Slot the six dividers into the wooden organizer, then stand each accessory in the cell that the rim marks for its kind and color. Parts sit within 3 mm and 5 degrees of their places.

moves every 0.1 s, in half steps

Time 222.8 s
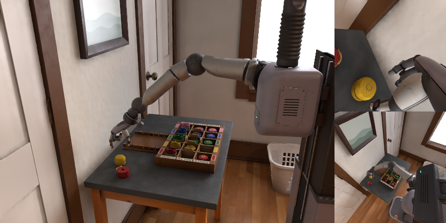C521 R443646532501600501401501489037t513505604i513573605m505537562r492533555e527559537

hold
hold
hold
R501516497498500501500t500497500i500503500
R501538497i500504500
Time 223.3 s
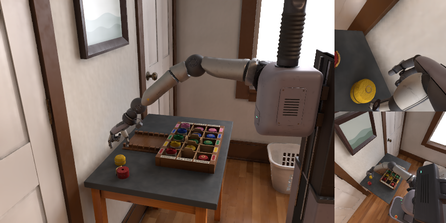C521 R443647531500600500401500489038t513505604i513573605m505537562r492533555e527560536

R501562497i500503500
R501576497
R501572497t500499500
R501556497
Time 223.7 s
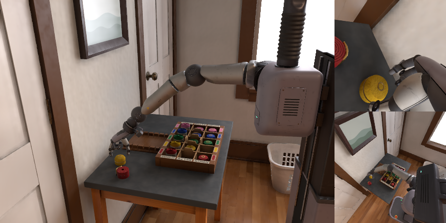C521 R443658531500600500401500489041t513503604i512576605m505537562r492533555e526571535

R501534497
hold
hold
hold
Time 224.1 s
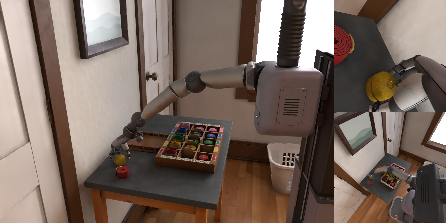C521 R443662531500600500401500489042t513502604i512576605m505537562r492533555e527576534

hold
Rt500504500i500496500
Rt500511500i500489500
Rt500505500i500495500
Rt500501500
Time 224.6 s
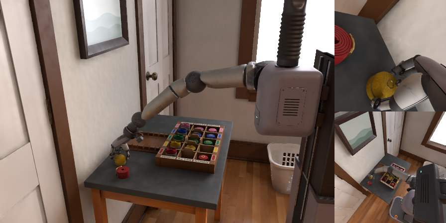C521 R443662531500600500401500489032t513508604i512570605m505537562r492533555e527576534

Rt500502500i500497500
hold
Rt500504500
Rt500502500
Rt500509499i501491499m500500499r500501499
Rt501515498i502485498m500500497r500500497
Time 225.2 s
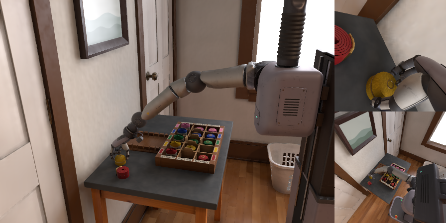C521 R443662531500600500401500489029t513510604i513566605m505537561r492534555e527576534

R501494497t501517498i502483497
R501474497t501518497i502481496m500500497r500500498
R501450497i501482496m500500497r500500498
R504418501t501517498i501484497r500500498
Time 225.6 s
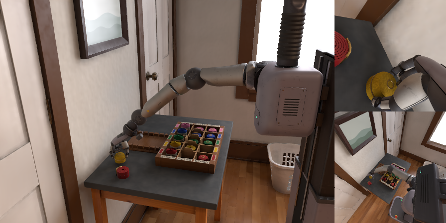C521 R443658531500600500401500489028t513511604i513565605m505537557r492534552e526573535

R514398504500498500500t501515498i501485498m500500497r500500498
R546404518500494500500t501514498i501487498r500500498
R583428530500488500500t501512499i501489499m500500498r500500498
R616458540500482500500t501510499i501490499m500500498r500500498
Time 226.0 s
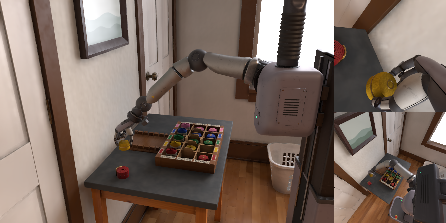C521 R450644535500600500401500485028t513511605i512566605m505537555r492534549e530556541

R632480543500480500500t501509499i501491499r500501498
R641492540499478498500m500501498
R643496533499478498500
R646498523499480498500t500510499i501489499r500501499
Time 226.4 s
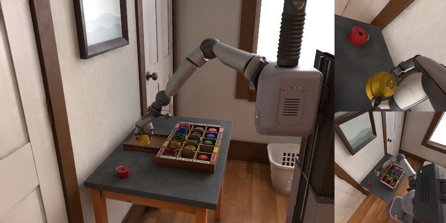C521 R473643542500600500404500474029t513511604i512566605m505538553r492535548e544546555

R646498517500480500500t500511499
R649500507500482500500i501488498
R648500499499482498500i501489498r499501500
R648500493499484498500t500510499i501490499
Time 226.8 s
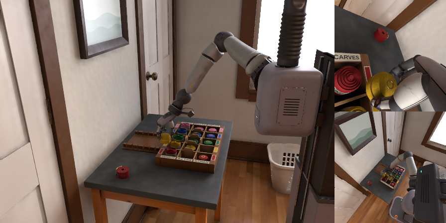C521 R496643544500600500407500464029t513510605i512566605m505538553r491536547e559540564

R647500491499484498500t500509499i501491499
R649500490499486498500t500510499
R645500490500486500500t500511499i501489499
R634504489500488500500t501512499
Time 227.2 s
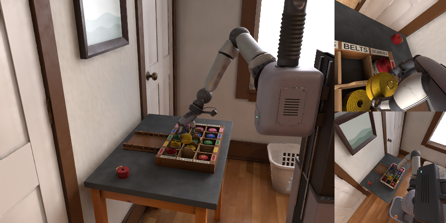C521 R520642543499600500410499457029t512511604i512566605m505538553r491536547e576537569

R619510490500490500500
R603516492501492497500t501510499i501490498e553492501
R586518491t501508499i501491499e513484494
R563516493i501492499e486480490
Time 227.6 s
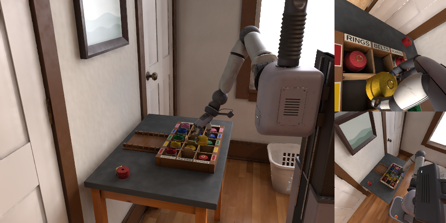C521 R537645541500600500412500453029t513511604i512566605m505538553r491536547e587536570

R539512495499498498500t500510499i501490499m500500501e485488495
Rt500513498i501488498
Ri501487498
Rm500500499
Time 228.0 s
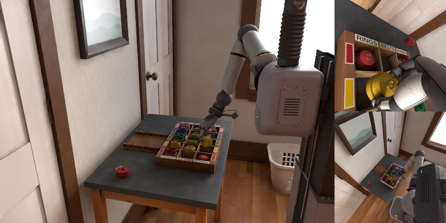C521 R540646541500600499412500453028t512511604i512566605m505538554r491536547e586535569

R499498498t501512499
Rt501511499i501489498
R499500498
R497516497t501510499i501490499e489514506
R497536497e474532511
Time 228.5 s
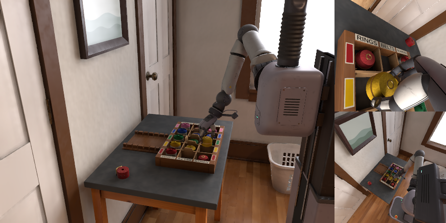C521 R540647541500600500412500452029t513511604i512566605m505538552r491536547e585535569

R497556497t501511499e472554518
R497568499
R497564499
R499550498
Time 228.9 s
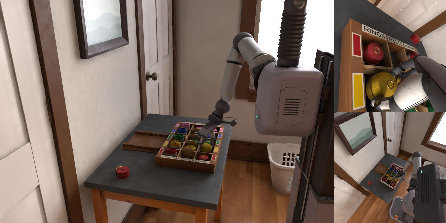C521 R540657541500600499412500452029t513511604i512566605m505538552r491536547e582545572

R501530497
hold
R499504498
hold
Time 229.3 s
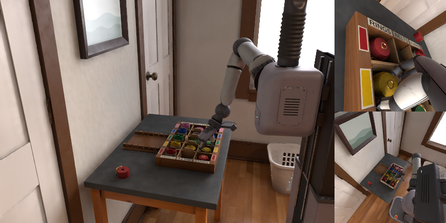C521 R540660541500600499412500452029t513511604i512566605m505538552r491536547e582549574

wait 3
R497500499
R497502497
hold
Rt499510499
Ri501491499
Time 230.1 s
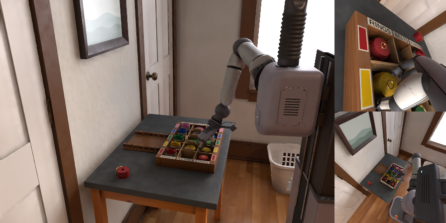C521 R540661541500600500412500452029t513510604i512566605m505538552r491536547e582549574

hold
Rt500510499
Rt500506500i501495500
R497500499t500501500i500499500
R497498499t500499500i500501500
R499494498t500498500i500503500
R499488498t500497500i500504500
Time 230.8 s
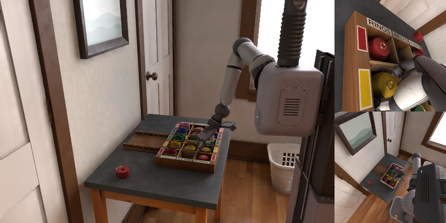C521 R539660541500600500412500452032t513508604i512568605m505538552r491536547e582549574

R499476498t500495500i500507500m500500502r500499501
R499460498t500497500i500505500m500499505r500499504
R501438497t500499500r501498505
R485428495m500500505r501498506e493426473
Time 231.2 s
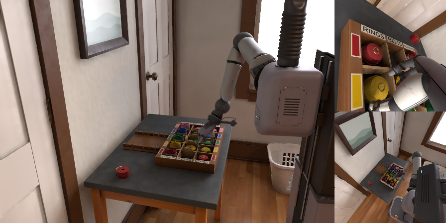C521 R539653541500600500412500452038t513505604i512573605m505537557r491534551e582543572

R450436484m500500505r500499504e472444474
R410458474m500500505r500500503
R379478470
R364492469
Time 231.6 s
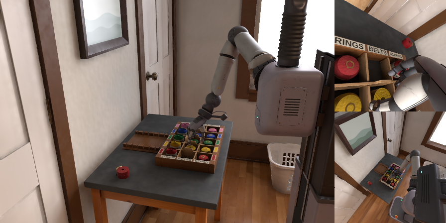C521 R525646538500600500412500452037t513505604i512573605m505537562r492534555e575536568

R358496469r500500501
R355498468
R355498466501500502500
R356498463
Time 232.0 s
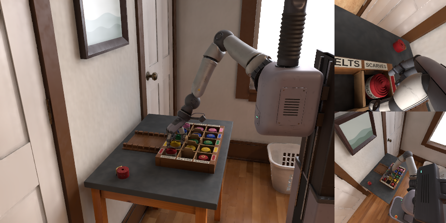C521 R502646533501600500412501452038t513505604i512573605m505537562r492534556e559539563

R358498458
R363498453
R365498446
R368498438
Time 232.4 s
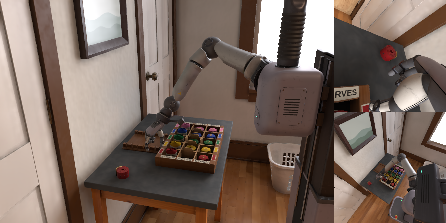C521 R479647526501600500412501452038t513505604i512573605m505537562r492534556e545545557

R372496430
R376496425
R382498418e430548421
R394498420e438546418
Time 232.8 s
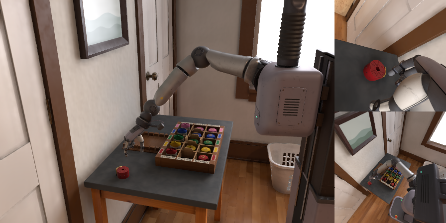C521 R459646514501600500412501452038t513505604i512573605m505537562r492534556e533553546

R416498430
R442498448
R469496471
R487498488
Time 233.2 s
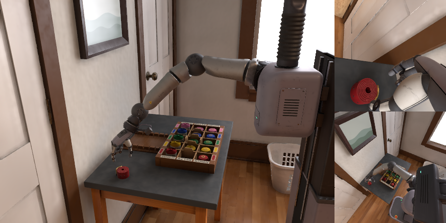C521 R449646506500600500412500452038t513505604i512573605m505537562r492534556e527559536

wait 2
R501498497
Rt500497500i500503500
R502512499t500496500i500504500
R504532499
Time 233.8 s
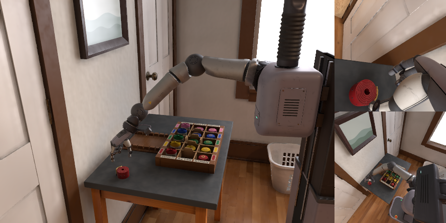C521 R449647506500600500412500452041t512503604i512575606m505537562r492534556e526559535

R504556499
R504572499
R504570499
R504558499
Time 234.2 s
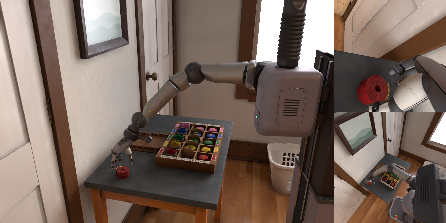C521 R449657506500600500412500452043t512501604i512577605m505537562r492534556e526568534

R502536499
hold
hold
R501500497
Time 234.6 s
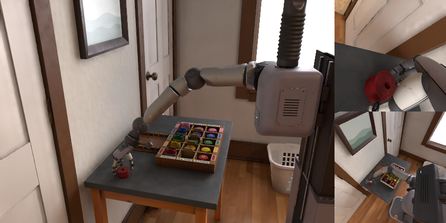C521 R449662506500600500412500452043t512501604i512577605m505537562r492534556e526573534

hold
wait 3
R504496499
hold
hold
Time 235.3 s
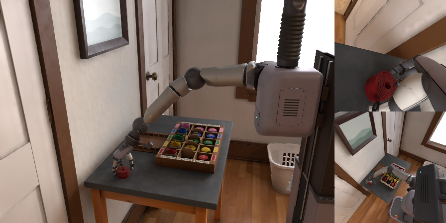C521 R450662506500600500412500452043t512501604i512577605m505537562r492534556e526572534

hold
Rt500503500i500499500
Rt500505500i500491500
Rt500505500
Rt500504500i500496500
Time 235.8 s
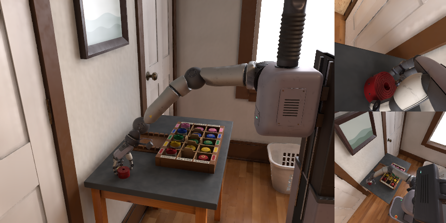C521 R450662506500600500412500452036t512505604i512570606m505537562r492534556e526572534

Rt500504500i500504500
Rt500504500i501495500
R501496497t501510500i502487499m500500497r500500497
Rt501516499i502480498
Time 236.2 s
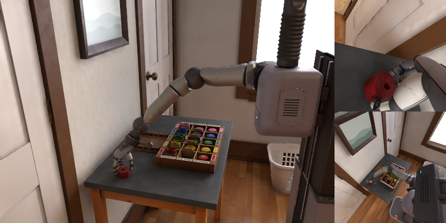C521 R450662506500600500412500452034t513507605i513569606m505537561r492534554e526572534

Rt501517499i501483498
R502482499t501519498i501483498m500500497r500500498
R502460499i501483497r500500498
R504428501m500500497r500500498
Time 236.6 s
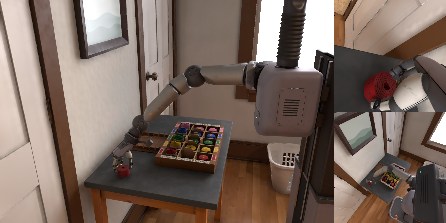C521 R450658506500600500412500452033t513508605i513569605m505537558r492534551e526570534

R509402501m500500497r500500498
R534402512
R566418526m500500498r500500498
R599448540
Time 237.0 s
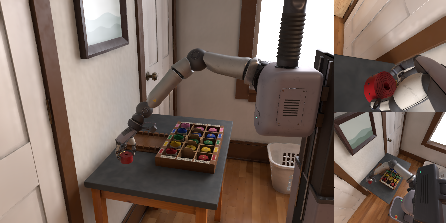C521 R456644509500600500412500452033t513508605i513569605m506537555r492534549e528554538

R618472548m500501498r500501498
R630490550
R633496549
R636498544
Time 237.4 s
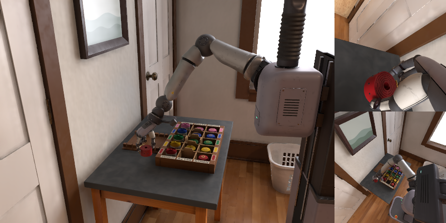C521 R476642517499600500412500452033t513508605i513569605m506538553r492535548e538541547

R637498541r500501499
R638498537
R639500534
R636504533
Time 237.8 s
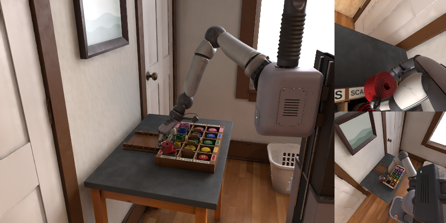C521 R498642524499600500412500452033t513508605i513569605m506538553r492536547e548534553

R631510530
R610516525
R584520517
R552516509
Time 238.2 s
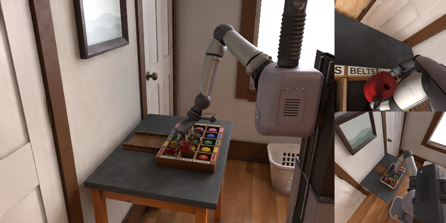C521 R516645528499600500412500452033t513508605i513569605m506538553r492536547e558533559

R527508503
hold
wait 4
R499500498
hold
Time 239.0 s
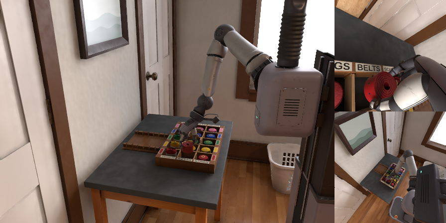C521 R518646529500600500412500452033t513508605i513569605m506538553r492536547e559533560

hold
hold
R497518499
R495538498
R495560498
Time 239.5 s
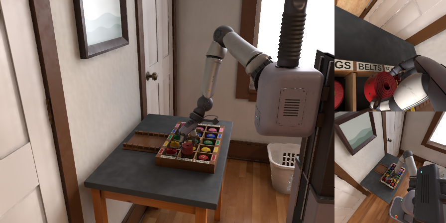C521 R517648529500600500412500452033t513508605i513569605m506538553r492536547e557536560

R497570497
R499562498
R501546497
R501526497
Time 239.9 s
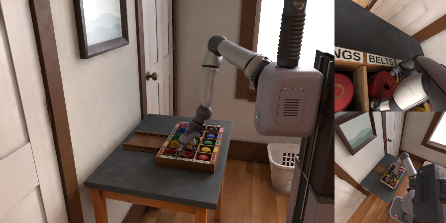C521 R517658529500600500412500452033t513508605i513569605m506538553r492536547e552545561

hold
hold
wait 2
R500498500t501509499i501491499
Rt500499500i500499500
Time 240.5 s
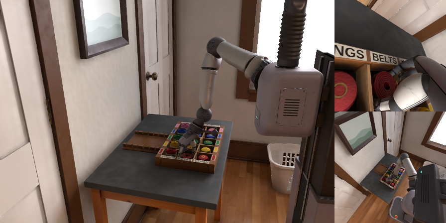C521 R517660529500600500412500452034t513507604i513569605m506538553r492536547e551546561

R499496498t500498500i500501500
R499490498t500497500i500503500
R499480498t500497500i500503500e503482497
R499464498i500503500e512468498
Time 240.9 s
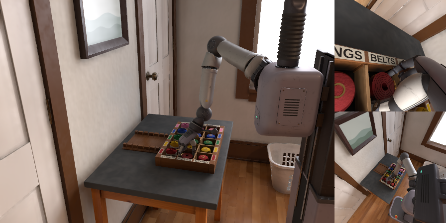C521 R517658529500600500412500452039t513504605i513572605m506538553r492536547e552545561

R501442497t500499500i500503500e524450496
R501422497t500501500i500502500m500499504r500499504e539432495
R501406497t500501500m500500505r500498505e552420492
R501396497m500500505r500498506e567418491
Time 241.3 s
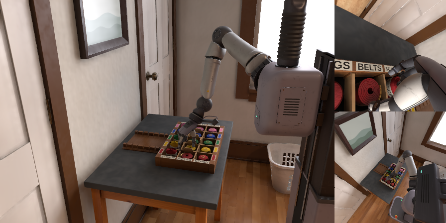C521 R517646529500600500412500452039t513504605i513574605m506537557r492534551e557535560

R501392497m500500505r500499505e579420489
R501394497m500499504e586430491
R501410497m500499503r500500502e578446494
R501430497e564464497
